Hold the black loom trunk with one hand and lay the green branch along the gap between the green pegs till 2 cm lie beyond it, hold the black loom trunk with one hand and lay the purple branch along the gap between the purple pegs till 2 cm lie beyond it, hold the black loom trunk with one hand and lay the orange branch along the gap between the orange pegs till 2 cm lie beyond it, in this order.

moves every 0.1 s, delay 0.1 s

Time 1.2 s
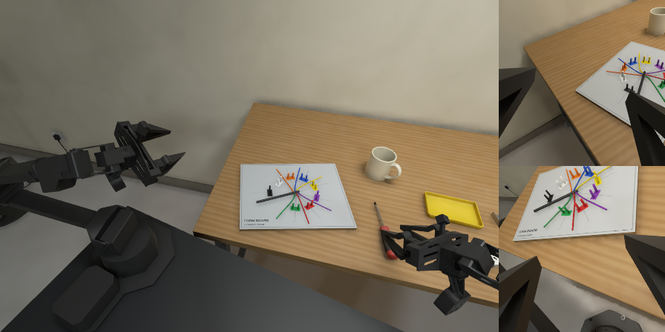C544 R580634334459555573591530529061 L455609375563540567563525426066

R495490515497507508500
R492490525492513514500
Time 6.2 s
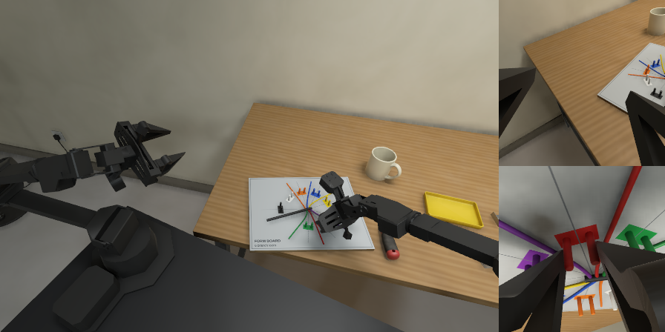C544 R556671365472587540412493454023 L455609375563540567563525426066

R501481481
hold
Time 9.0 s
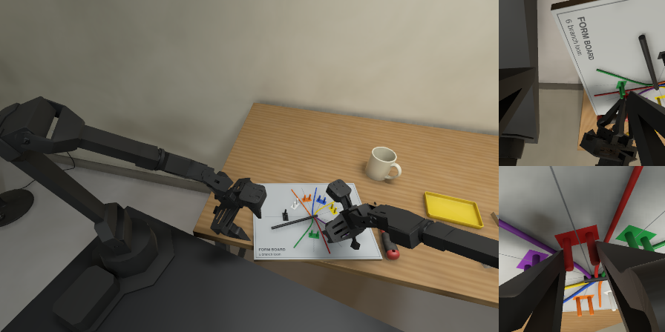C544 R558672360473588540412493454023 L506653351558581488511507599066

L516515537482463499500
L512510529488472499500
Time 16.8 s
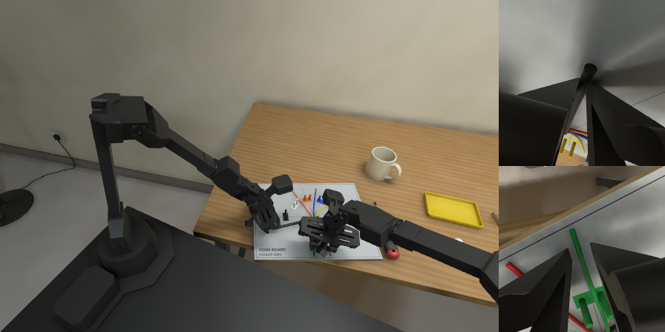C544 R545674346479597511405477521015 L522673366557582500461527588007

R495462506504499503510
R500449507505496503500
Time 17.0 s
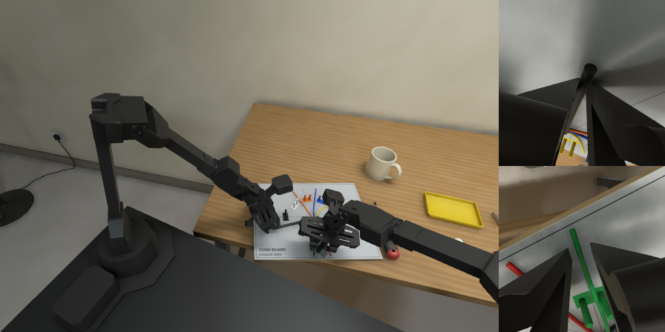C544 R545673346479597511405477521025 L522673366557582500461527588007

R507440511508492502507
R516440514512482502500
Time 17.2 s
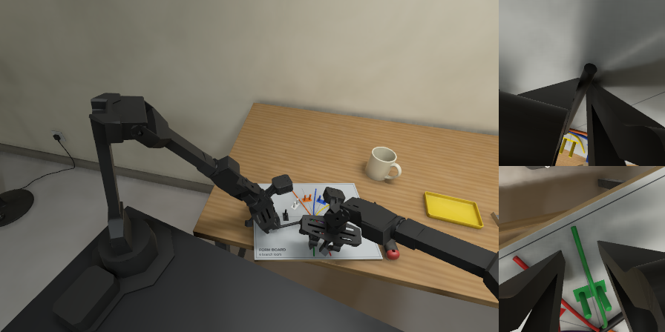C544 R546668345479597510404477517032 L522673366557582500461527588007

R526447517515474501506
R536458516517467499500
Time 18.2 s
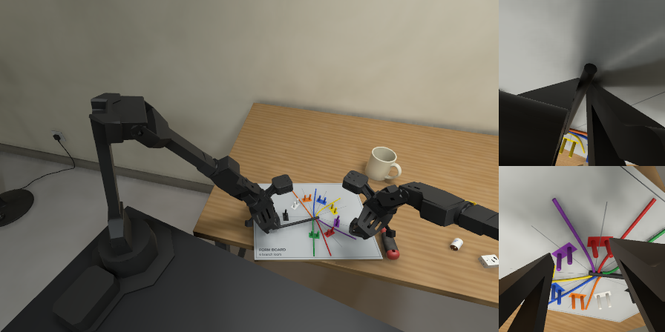C544 R573660354473594522433498426041 L522673366557582500461527588007

hold
hold
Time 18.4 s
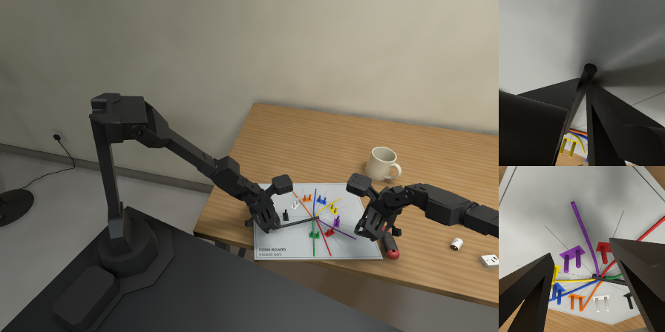C544 R574660355473593523436500423041 L522673366557582500461527588007

hold
R499482504504499502500
hold
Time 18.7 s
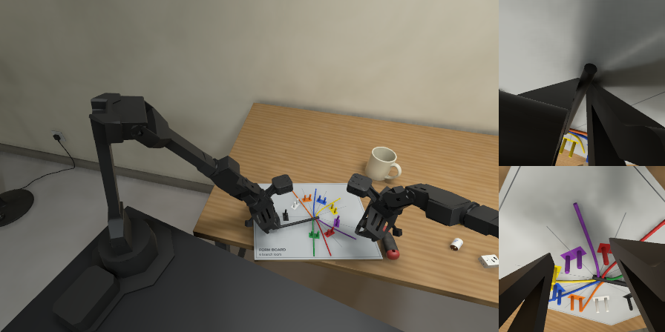C544 R574660355473593523437500423041 L522673366557582500461527588007

hold
hold
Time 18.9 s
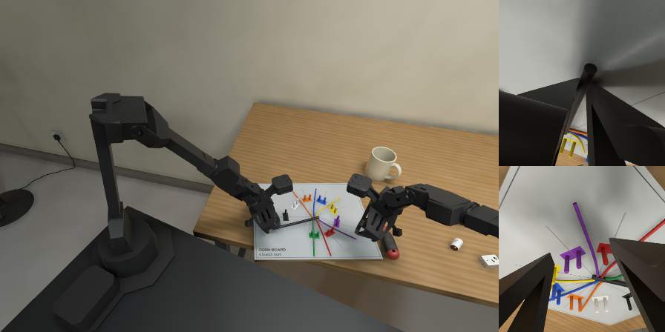C544 R574660355472593523437500422041 L522673366557582500461527588007

R500494504503500501484
R500506504502499501478
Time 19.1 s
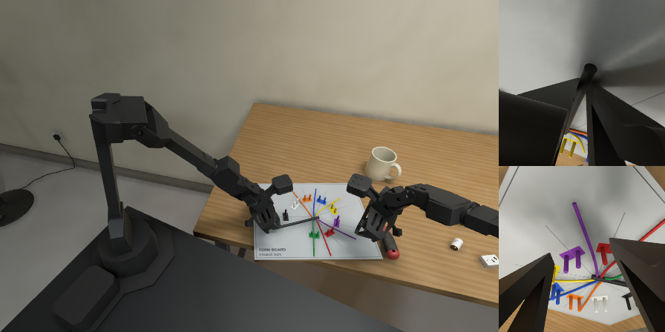C544 R574660355472593523437500422041 L522673366557582500461527588007

R499519505501498501500
R499530505500497501497
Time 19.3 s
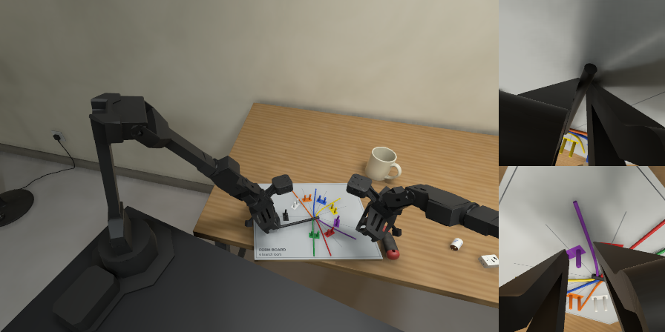C544 R574661355472593524438501422019 L522673366557582500461527588007

R499530505
R499525505501498501500
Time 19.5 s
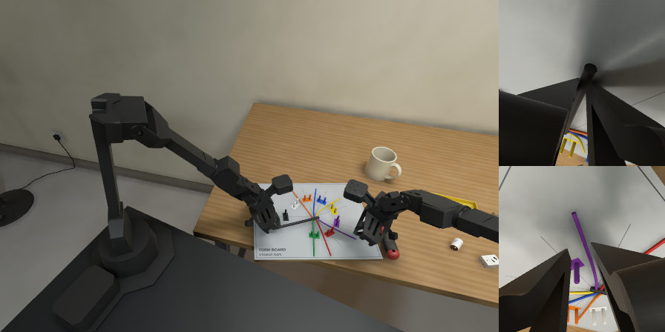C544 R573669355471593522440500420016 L522673366557582500461527588007

R498517505
R498510504
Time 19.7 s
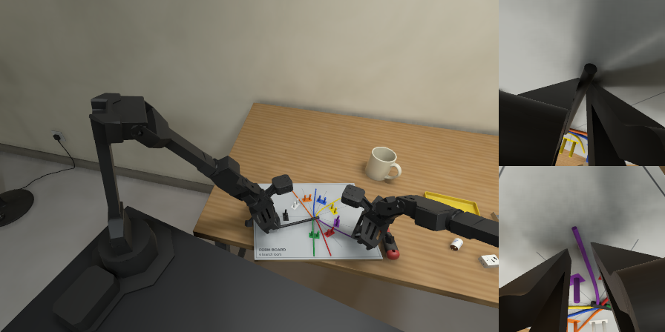C544 R573673356471593521441500420016 L522673366557582500461527588007

hold
hold
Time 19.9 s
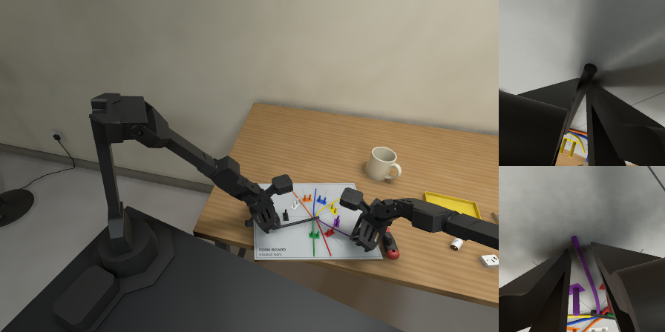C544 R573674356471593522440500420016 L522673366557582500461527588007

hold
R499499502501500501484
hold
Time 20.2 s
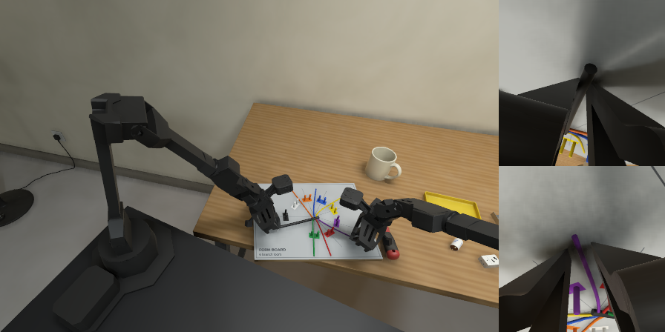C544 R573674356471593522440500420016 L522673366557582500461527588007

hold
hold
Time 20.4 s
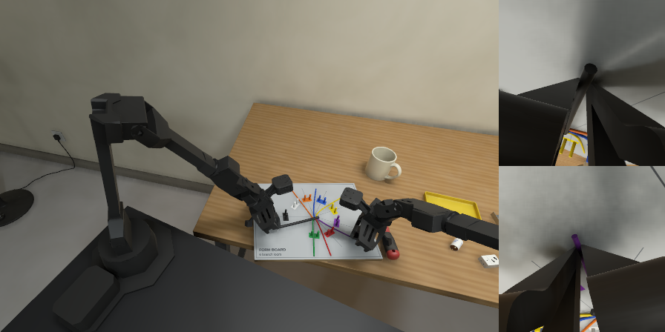C544 R573674356470593522440500420003 L522673366557582500461527588007

R500497502501500500500
R498488504501500499500
R495477506500499498500
R493467509498498495500
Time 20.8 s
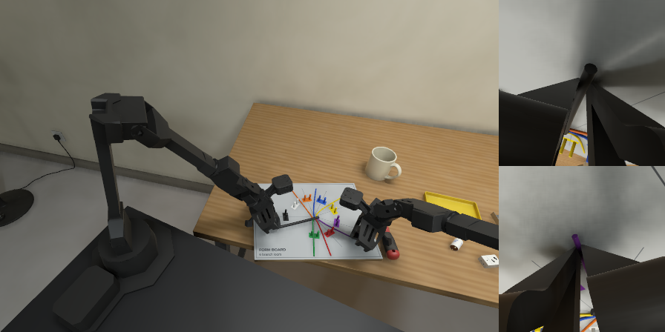C544 R573674356471593521440500420003 L522673366557582500461527588007

R491459514498495494500
R495458521498489493500
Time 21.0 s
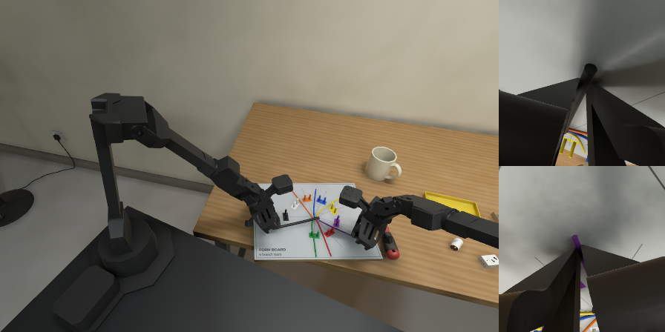C544 R573670357474595519441500419003 L522673366557582500461527588007

R502462528500484495500
R507471530501483497500
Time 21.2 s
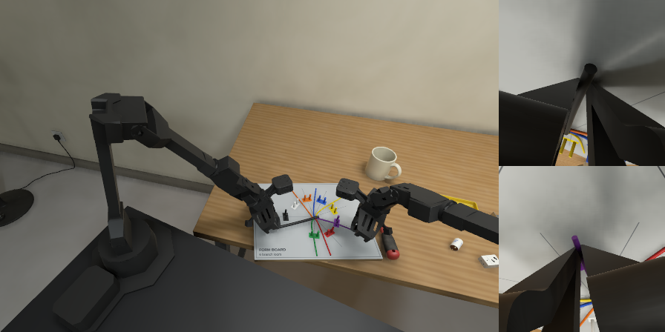C544 R572665359477596515446500416003 L522673366557582500461527588007

R511480529502485500500
R509486522503491501500
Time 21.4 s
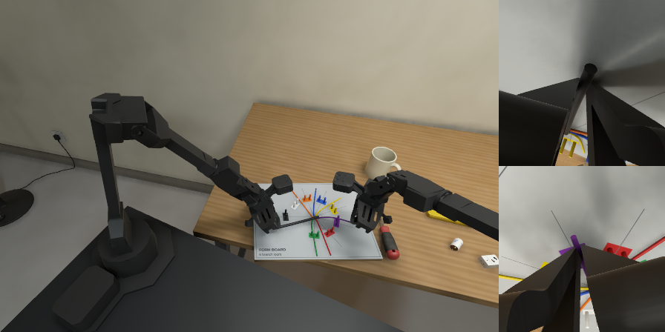C544 R573662363477597512455501411003 L522673366557582500461527588007

hold
hold
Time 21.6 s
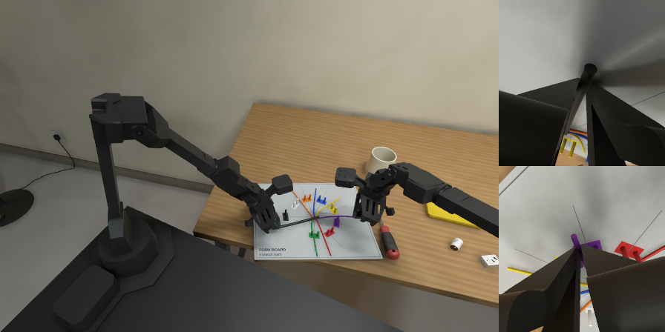C544 R575662365477597511460500408003 L522673366557582500461527588007

hold
R497486506504499503500
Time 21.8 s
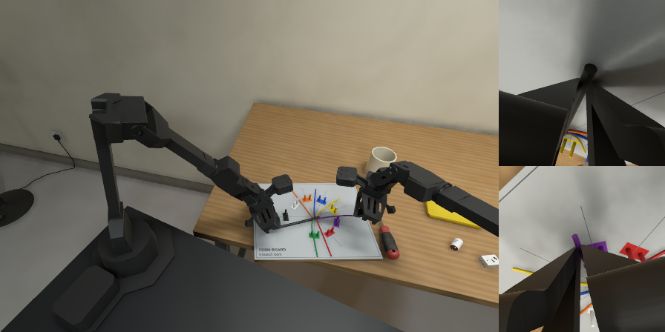C544 R575662366477597511460501408003 L522673366557582500461527588007

R498486506505500504500
R500492506506500506500
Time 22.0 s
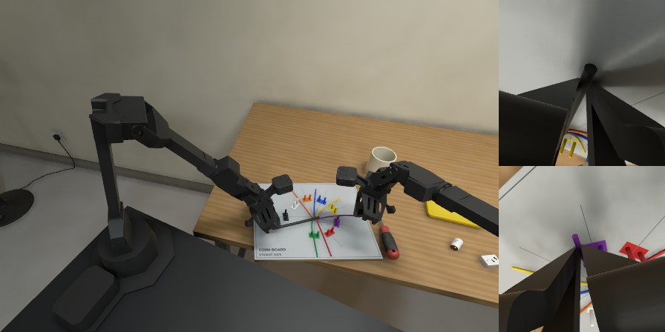C544 R574662366476596511461501408003 L522673366557582500461527588007

R504501504506501507500
R508505503507501508500
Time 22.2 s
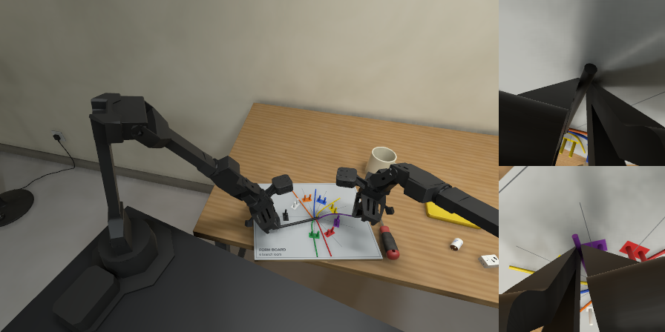C544 R574665366473596512461501408003 L522673366557582500461527588007

R509506503507501508500
R507504503507501508500
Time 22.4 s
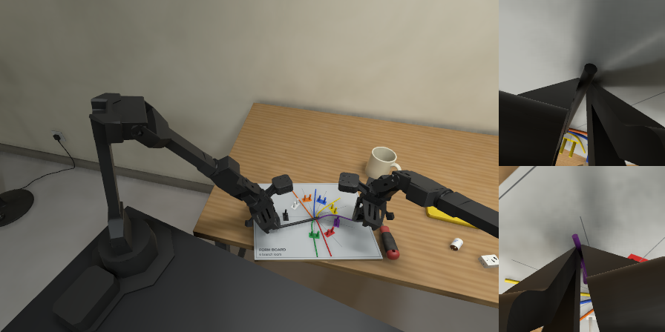C544 R576669365470594513461501408003 L522673366557582500461527588007

R505502503
R502495504505501505500
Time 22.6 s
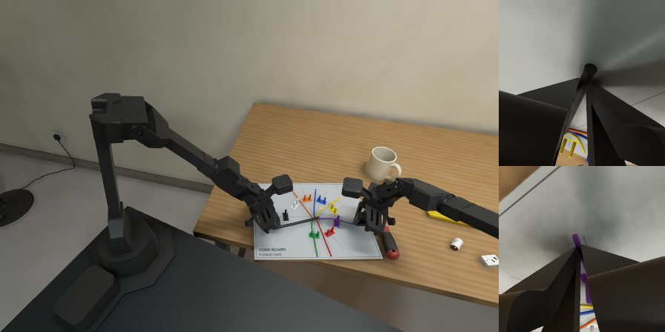C544 R577673365467593515461501408003 L522673366557582500461527588007

R501489505504501503512
hold
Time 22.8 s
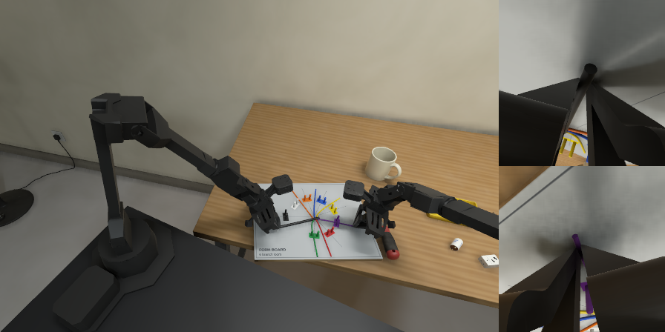C544 R577674365466593516460501408005 L522673366557582500461527588007

hold
hold
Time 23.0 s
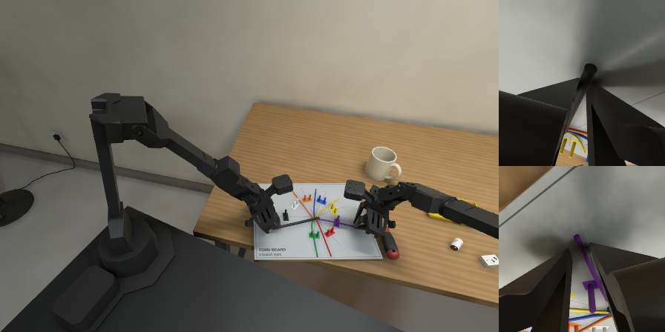C544 R577674365466593516460501408014 L522673366557582500461527588007

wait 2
R499475505503501502505
R497463506504501502512
R491450508505504502500
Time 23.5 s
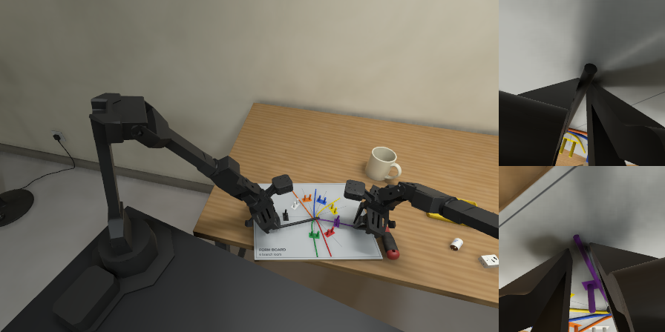C544 R577673365466593515460500408015 L522673366557582500461527588007

R483438512508508503521
R468436518511517506500
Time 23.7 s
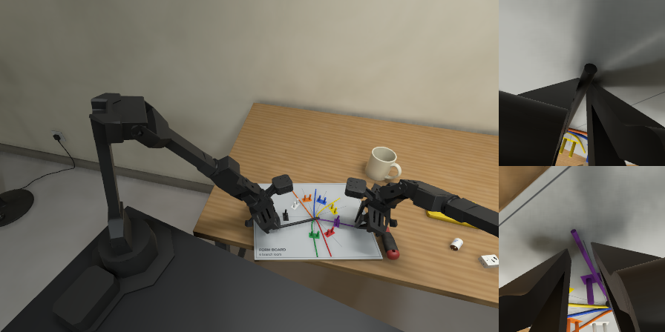C544 R577669365467593517456500410035 L522673366557582500461527588007

R454441521514525509504
R444454525515532512500
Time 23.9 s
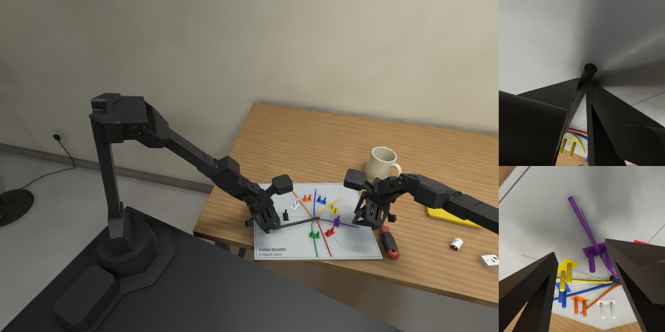C544 R572663368467591524444501417039 L522673366557582500461527588007

R438466526516535514500
R438474527516536516500
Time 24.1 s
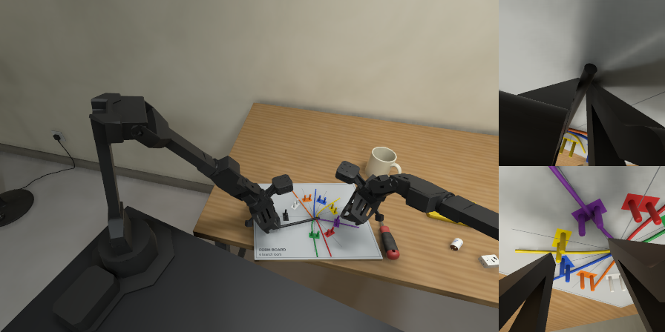C544 R564659371468588536428502431039 L522673366557582500461527588007

R442483526516534517500
R451490522514528516500
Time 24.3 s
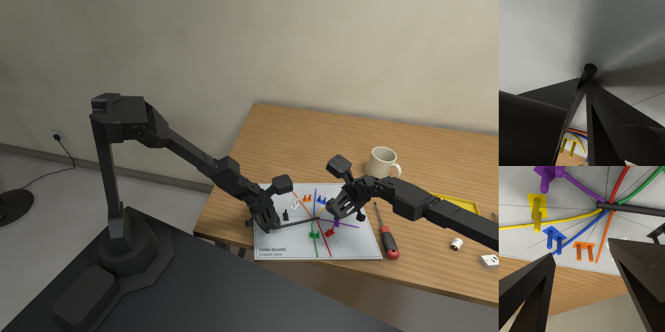C544 R555659374469582548415499448039 L522673366557582500461527588007

R461490519512520513500
R475488514509511508500
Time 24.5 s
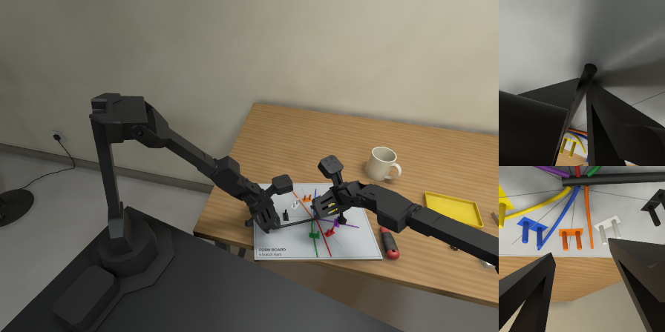C544 R548660376471577556408495460039 L522673366557582500461527588007

R486486511
hold
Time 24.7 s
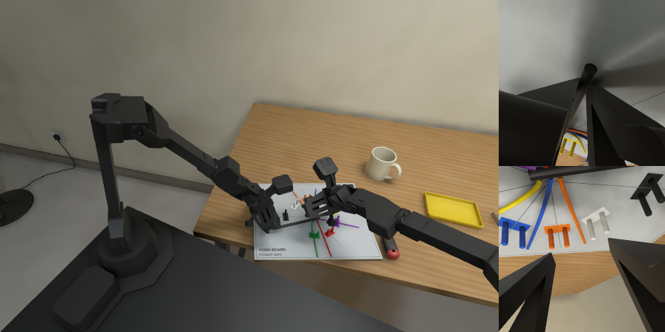C544 R546660377472576559407494464039 L522673366557582500461527588007

hold
R497490512502500502488
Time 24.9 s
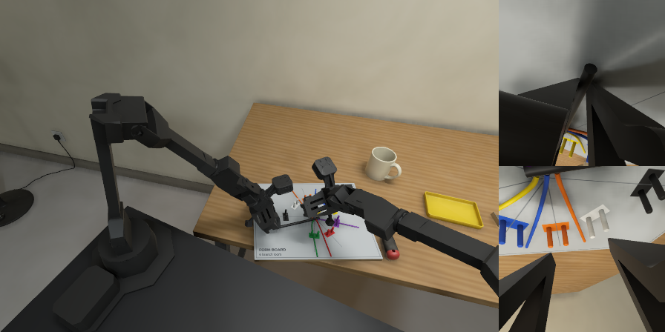C544 R546660377472575560407494464039 L522673366557582500461527588007

R498498518500499502480
R496507526497498502500
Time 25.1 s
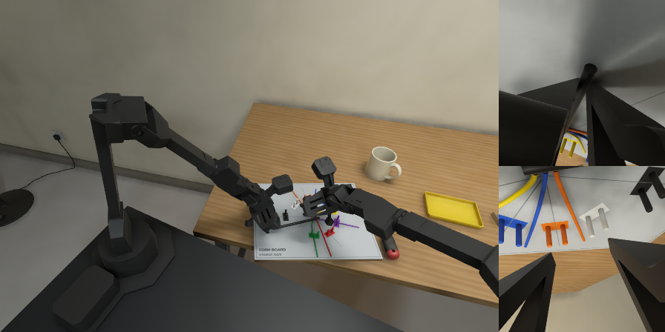C544 R545661378472576559407494463039 L522673366557582500461527588007

R496512531496498503476
R495513530497499503500
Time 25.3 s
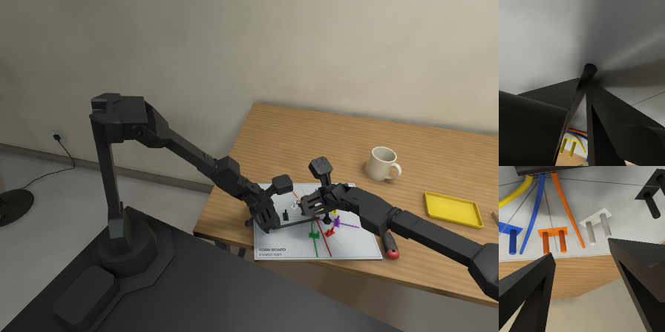C544 R545665382471578556408493462016 L522673366557582500461527588007

R493511524498499503500
R493505517
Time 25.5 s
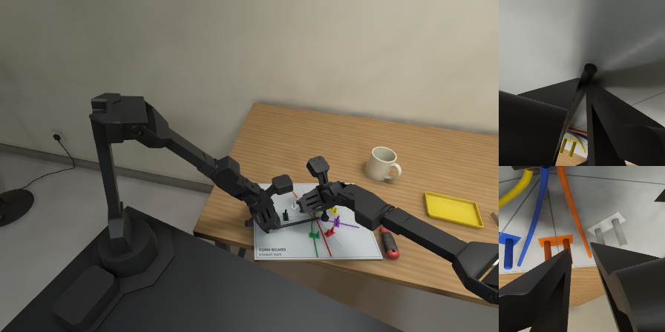C544 R544670386470579553408491462015 L522673366557582500461527588007

R494499512
R496492509503500503500
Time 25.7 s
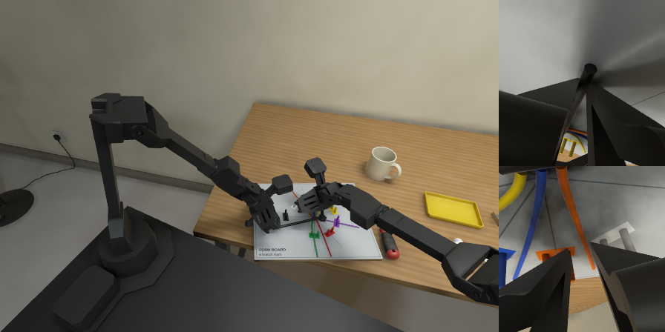C544 R543673387470580552408490461015 L522673366557582500461527588007

hold
hold
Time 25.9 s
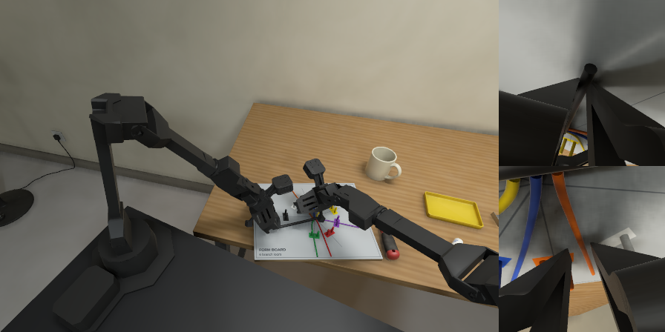C544 R543673387469580552408490461015 L522673366557582500461527588007

hold
R499486506503500501484
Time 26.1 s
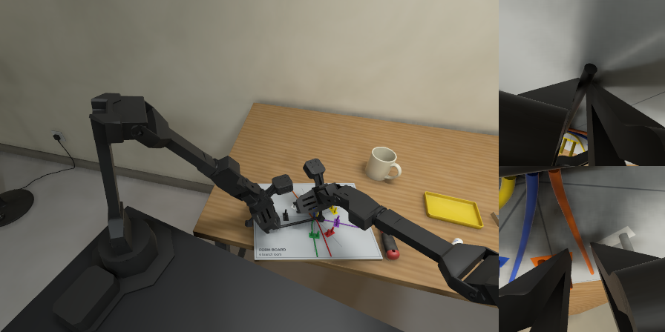C544 R543673387469579552408490461015 L522673366557582500461527588007

hold
hold
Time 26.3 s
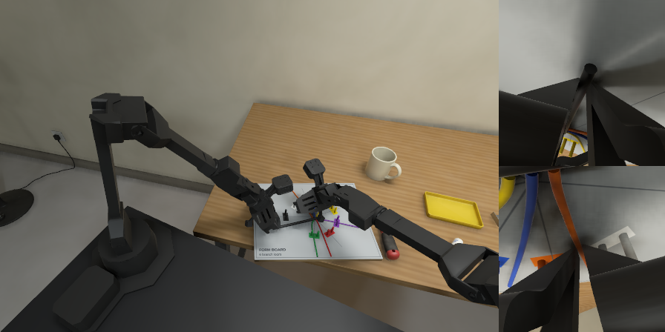C544 R543673387469579552408490461002 L522673366557582500461527588007

hold
R499484506
R498475505505501503500
R497464504508502504500
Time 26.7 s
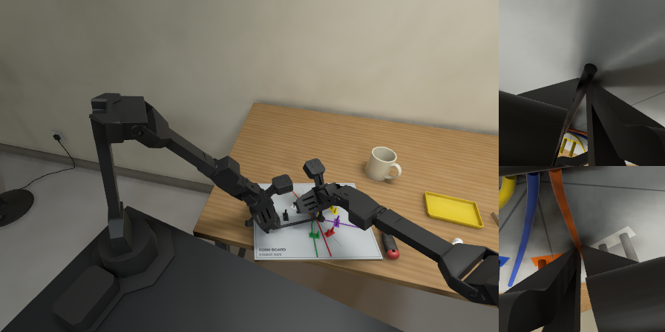C544 R543673387469579552408490461002 L522673366557582500461527588007

R498453502510505505500
R500444500512509505500
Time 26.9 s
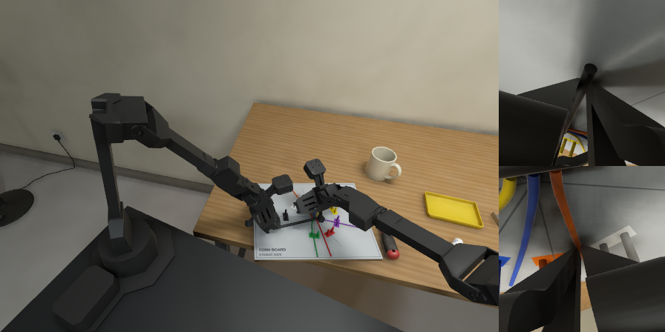C544 R544673387470578555407490464002 L522673366557582500461527588007

R502444500512516505500
R505453500510521503500
